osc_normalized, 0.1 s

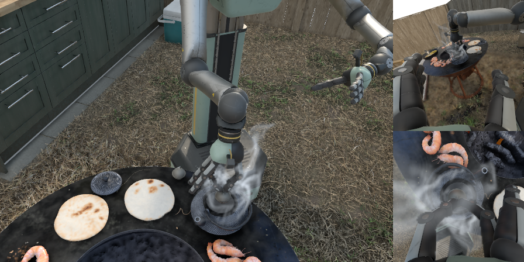R 643 -400 134, 29 -18 -94, -39 -92 6, 0, tips 0 -10 144, 23 89 140, 0 7 146, -23 89 140. L 535 59 274, 13 -98 -13, -92 -7 -39, 126, tips 0 76 145, 23 -74 147, 0 -74 147, -23 -74 147. Camera 1124 -741 850, -67 35 -66, 43 90 4

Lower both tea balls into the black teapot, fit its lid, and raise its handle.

[0.003, 0.000, -0.026, 0.008, -0.009, 0.015, 1.00, 0.000, 0.000, 0.000, 0.000, 0.000, 0.000, 0.000, 0.000, 0.000, 0.000, 0.000, 0.000, 0.000, 0.000, 0.000, 0.000, 0.000, 0.000, -1.00, 0.000, 0.000, 0.000, 0.000, 0.000, 0.000, 0.000, 0.000, 0.000, 0.000, 0.000, 0.000]
